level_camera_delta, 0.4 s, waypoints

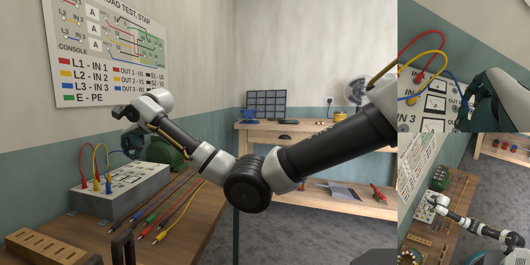R -224 186 615, -14 99 7, -72 -15 67, 1, tips 18 36 106, 18 58 108, 7 45 63, -10 43 56, -22 42 51. Base. Camera 306, 0 17 99, 100 2 0

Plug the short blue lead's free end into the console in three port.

R494499459467519534499t500505498i501494497m500500500r500500500l501499500 B500500500
